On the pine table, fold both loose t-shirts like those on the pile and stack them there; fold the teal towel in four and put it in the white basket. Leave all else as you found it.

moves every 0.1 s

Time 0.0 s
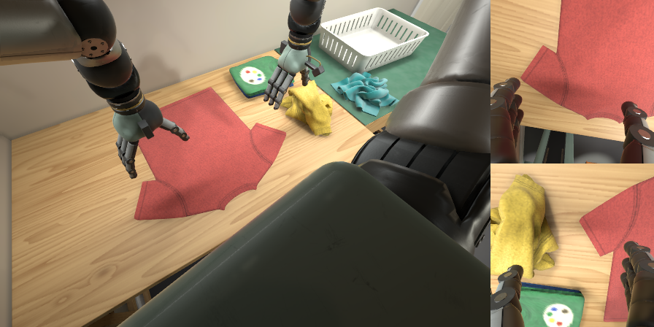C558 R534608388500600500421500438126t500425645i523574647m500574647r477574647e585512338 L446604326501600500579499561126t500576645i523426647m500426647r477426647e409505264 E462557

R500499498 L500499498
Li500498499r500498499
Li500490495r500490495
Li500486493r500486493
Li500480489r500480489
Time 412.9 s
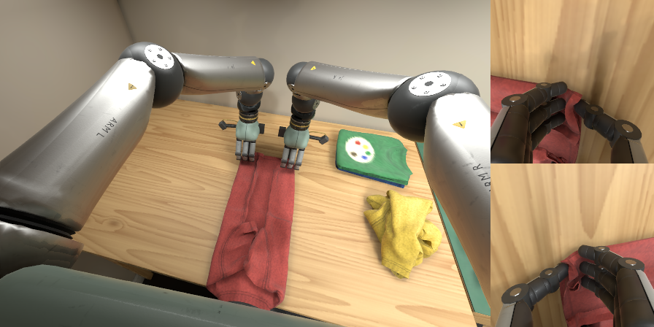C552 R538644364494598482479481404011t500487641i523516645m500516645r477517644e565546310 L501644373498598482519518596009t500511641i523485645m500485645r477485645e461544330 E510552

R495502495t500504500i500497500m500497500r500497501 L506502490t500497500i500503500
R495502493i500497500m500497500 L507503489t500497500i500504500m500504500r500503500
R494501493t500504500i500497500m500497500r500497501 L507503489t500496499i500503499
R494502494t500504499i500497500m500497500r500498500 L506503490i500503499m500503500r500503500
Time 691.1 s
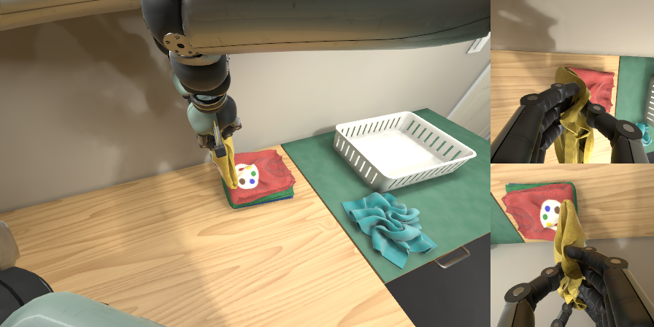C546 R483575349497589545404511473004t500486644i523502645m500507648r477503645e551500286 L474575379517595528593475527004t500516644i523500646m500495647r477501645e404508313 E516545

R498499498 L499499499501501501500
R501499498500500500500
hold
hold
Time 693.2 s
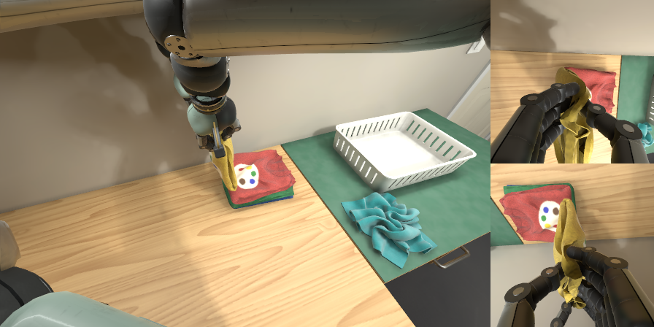C545 R483577349497590544404509474004t500486644i523502645m500507648r477503645e551501287 L474578379517595527594476526004t500516644i523500646m500495647r477501645e404508314 E516545

R501508501498501501500 L502512501499501500500
R502506501498501501500 L503508501499501500500
R504503500499500501500 L506504501499500499500
R507502500499500501500 L509502501499500499500
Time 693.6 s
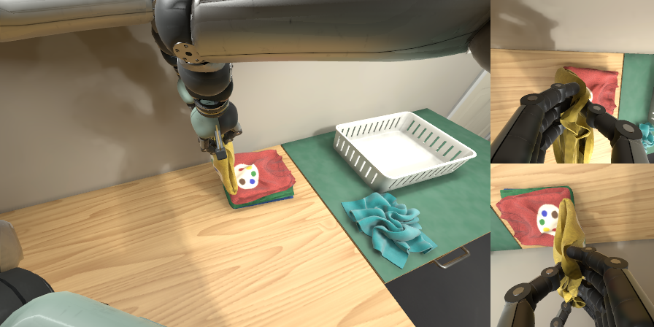C546 R483580350496591541404508474004t500486644i523502645m500507648r477503645e552503288 L475582380518595525594476526004t500516644i523500646m500495647r477501645e406510315 E516545

R511501502499500501500 L512501502
R515501503 L515501503
R517501504 L517500504
R519500504499500501500 L519500504499500500500
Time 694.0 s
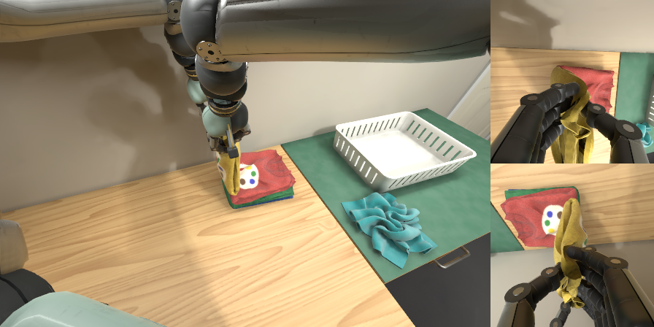C546 R489581352495591540404506474004t500486644i523502645m500507648r477503645e557504289 L482583382518595524593476526004t500516644i523500646m500495647r477501645e411510318 E516545

R520500504e515500499 L519500505
R520502504 L519501505
R519502504 L518502504500501500500
R517503504499500500500 L517502504
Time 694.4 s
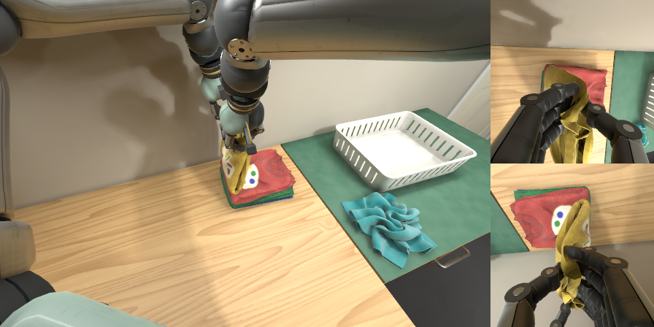C546 R496582354494592539404505474004t500486644i523502645m500507648r477503645e564504288 L489584384518596523594476526004t500516644i523500646m500495647r477501645e419509321 E516545

R517504504 L517503504499500500500
R517505504499500501500 L517504504
R517505504 L517504504499500500500
R516505503 L517504503499501500500
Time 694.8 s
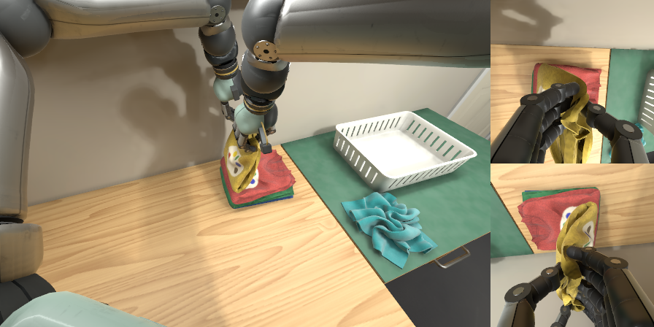C546 R504584357493592538404504474004t500486644i523502645m500507648r477503645e569506289 L497586387518596521594477526004t500516644i523500646m500495647r477501645e427510324 E516545

R516506503 L516505503499501500500
R515506503499500500500 L514505503499500500500
R514506503 L514506503
R513507502499500501500 L513507503499500501500
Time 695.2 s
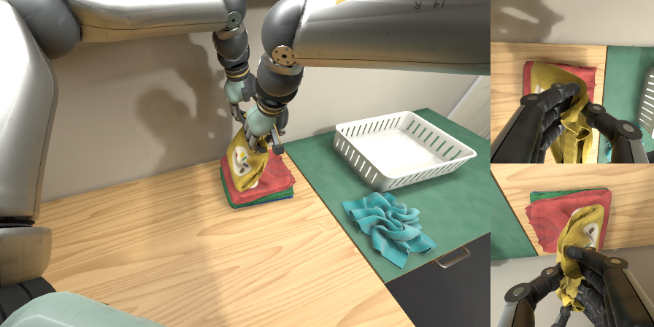C546 R511588359494593537404504474004t500486644i523502645m500507648r477503645e574508289 L503589389518597519594477526004t500516644i523500646m500495647r477501645e434512326 E516545

R512508502 L512507502
R512508502 L512507502
R511507502 L511506502499500500500
R510507501 L509506502
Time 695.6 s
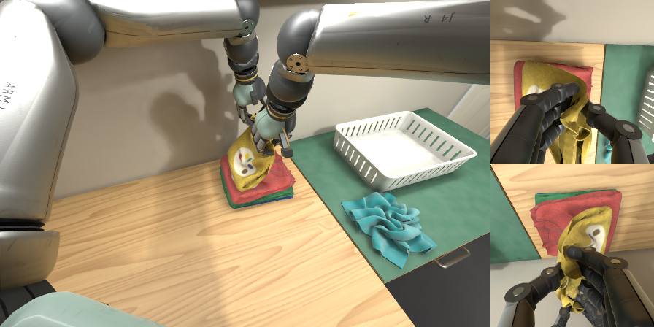C546 R515591360493593536404503474004t500486644i523502645m500507648r477503645e578510289 L508592391517597517594478526004t500516644i523500646m500495647r477501645e440514327 E516545

R510507501499500501500 L509507501499501500500
R510507502 L509507501
R509506502 L509505502
R505503500 L506503501500500500500
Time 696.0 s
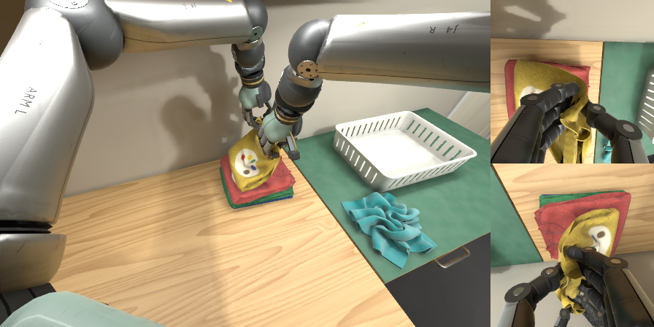C546 R519595361492593535404502473004t500486644i523502645m500507648r477503645e581513289 L512595391518597516594479526004t500516644i523500646m500495647r477501645e445516328 E516545

R502500499 L502500499
hold
hold
hold
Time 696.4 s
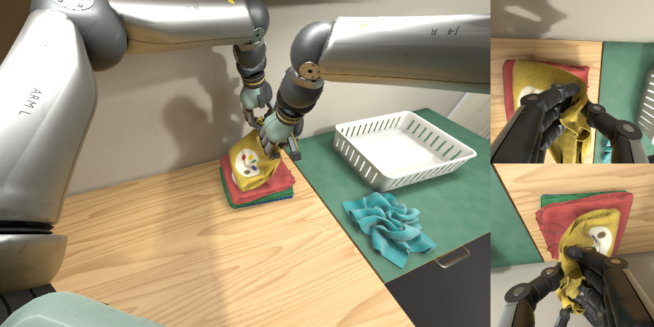C546 R520595361492593535404502474004t500486644i523502645m500507648r477503645e582513289 L513596392518597516594479526004t500516644i523500646m500495647r477501645e446516329 E516545

R498501498 L498501498
R495503497 L495503496
R493504496e494501503 L493504495
R492504495499500501500e495501502 L492504496
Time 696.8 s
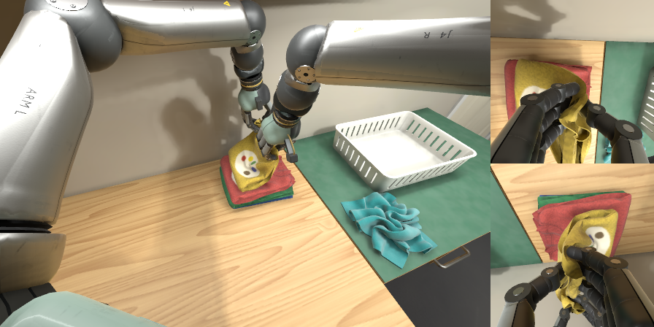C546 R518597361492593535404502474004t500486644i523502645m500507648r477503645e580513290 L511597391518597516594479526004t500516644i523500646m500495647r477501645e443517329 E516545

R493504495 L492505496
R493505496500500501500 L492506495500500501500
R492506496500500502500 L492506495e498500501
R492506495 L493506495499500502500
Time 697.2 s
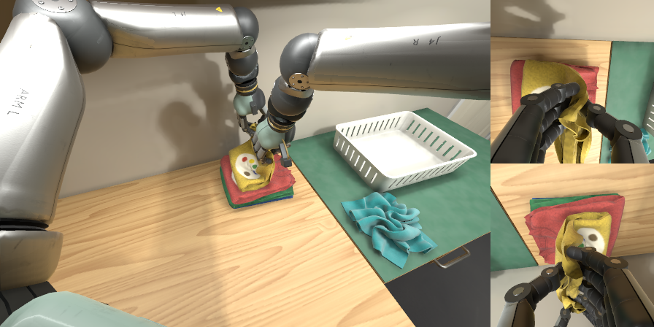C546 R515599360490593534404500474004t500486644i523502645m500508648r477503645e579514291 L507600390517597515594480526004t500516644i523500646m500495647r477501645e439517329 E516545

R493506495500500502500 L493505495
R494505496 L494505496500500501500
R495505496499500501500 L494505496500500502500
R495504496499500501500 L495504497
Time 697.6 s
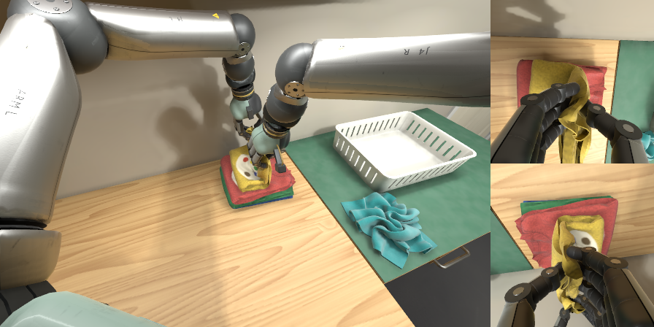C546 R511602358488593534404497474004t500486644i523502645m500508648r477503645e579516292 L504603388514598515595482526004t500516644i523500646m500495647r477501645e438518329 E516545

R497502497 L497502498
L499500498
R501499499
hold
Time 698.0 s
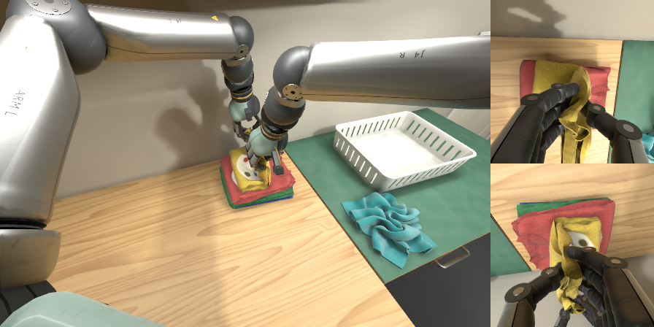C546 R511603358488593533404497474004t500486644i523502645m500508648r477503645e578517292 L503604388514598515595483526004t500516644i523500646m500495647r477501645e437518329 E516545

hold
hold
hold
R499494498501500500500 L499494498
R497489497 L497490497501500500500
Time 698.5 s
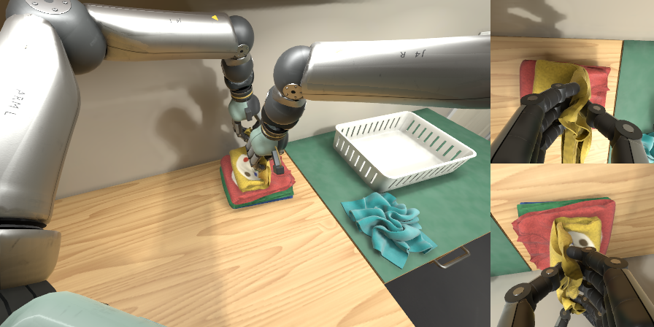C546 R510602358488593534404497474004t500486644i523502645m500508648r477503645e578516292 L503603388514598515595483526004t500516644i523500646m500495647r477501645e437517329 E516545

R496487496501500499500 L496487497
R495487496501500498500 L495487497501499499500
R495486497 L495487497
R495486498501500499500 L495487497501500499500
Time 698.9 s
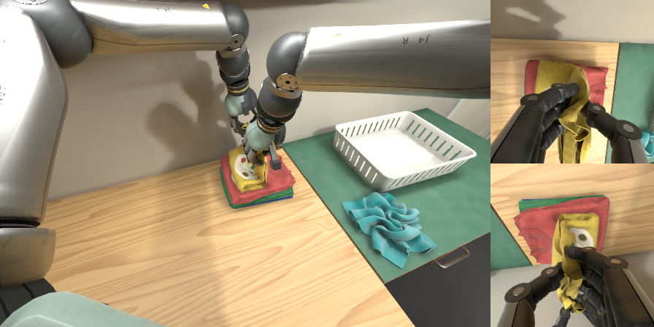C546 R508597357489593535404499474004t500486644i523502645m500508648r477503645e576513291 L501598387515598516595481527004t500516644i523500646m500495647r477501645e434515327 E516545

R496486497502500499500 L496486497502500499500
R495485496502500499500 L496485497
R493483496501500499500 L495484496501500500500
R493484496501501499500 L493485496502500500500
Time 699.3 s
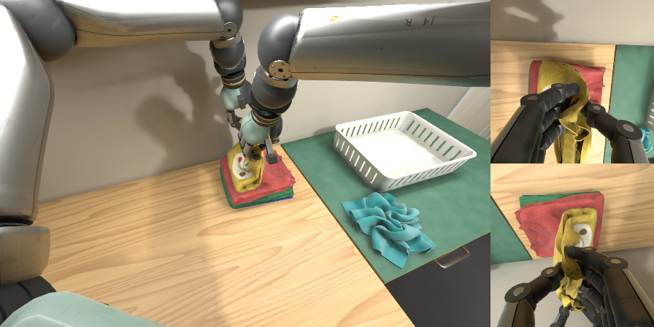C546 R506590356491593537404501474004t500486644i523502645m500508648r477503645e573510290 L499592387516597518594480526004t500516644i523500646m500495647r477501645e430512326 E516545

R492483496501501498500 L491484496
R491483495501500498500 L491484495501500500500
R490483495 L491483495501500500500
R490484495501500499500e488491496 L490485495502500500500
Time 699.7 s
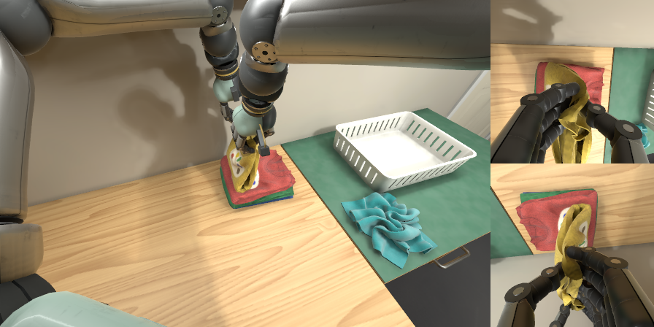C546 R502583355493592538403503474004t500486644i523502645m500508648r477503645e569506289 L495585385516597520594479526004t500516644i523500646m500495647r477501645e426509323 E516545

R489486495501500499500e487491496 L489487495
R488488495501500499500 L488489494501499499500
R487491495502500499500 L487491494501499499500
R486493494 L486493494501500500500
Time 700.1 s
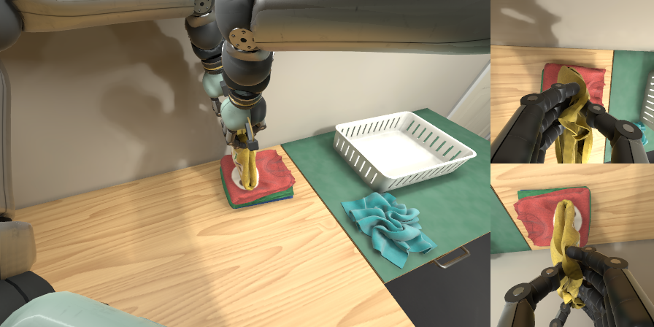C546 R496579353495592540404506474004t500486644i523502645m500508648r477503645e563502287 L489581384517596523594477526004t500516644i523500646m500495647r477501645e419508320 E516545

R486494494 L486494494501500500500
R486495494501500500500 L486495494
R486496494 L487496494501500500500
R487497494501500499500 L488498494501500500500
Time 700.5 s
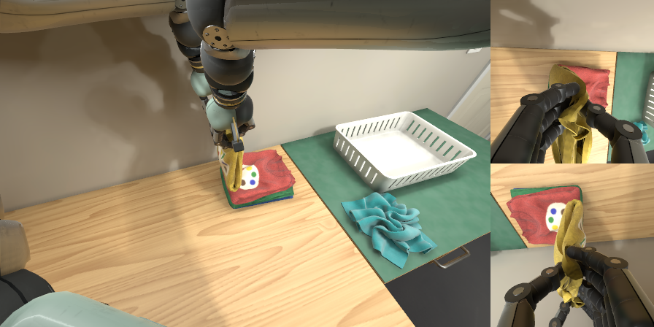C546 R490577352495591541404506474004t500486644i523502645m500508648r477503645e558501287 L483579382517596524594477526004t500516644i523500646m500495647r477501645e413508318 E516545

R488500494 L489500495
R489502495 L489502495
R490503496 L490503496
R491503496 L491504496
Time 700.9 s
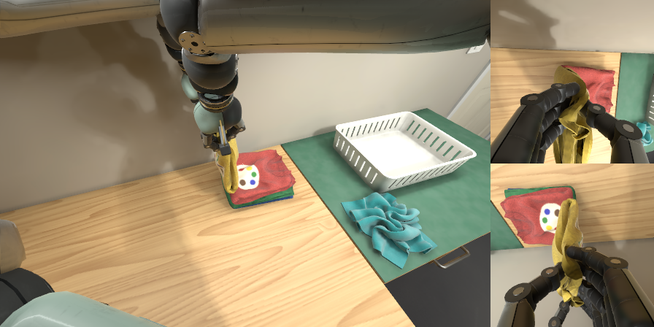C546 R484578350496591541404507474004t500486644i523502645m500508648r477503645e553502287 L478580380518595524594476526004t500516644i523500646m500495647r477501645e408509316 E516545

R495502497 L495502497e496500497
R499500498
hold
hold
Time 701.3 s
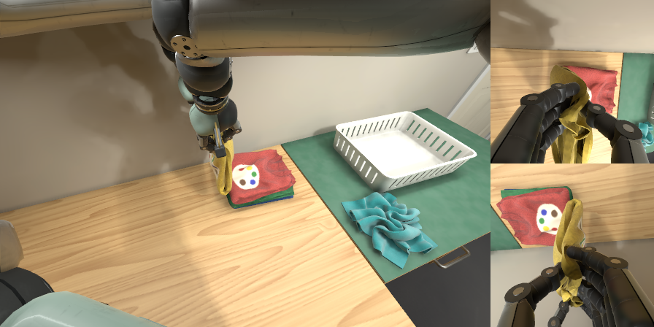C546 R483578350496591541404507474004t500486644i523502645m500508648r477503645e551502287 L476580380517595524594476526004t500516644i523500646m500495647r477501645e407509315 E516545

hold
hold
L500499498
hold
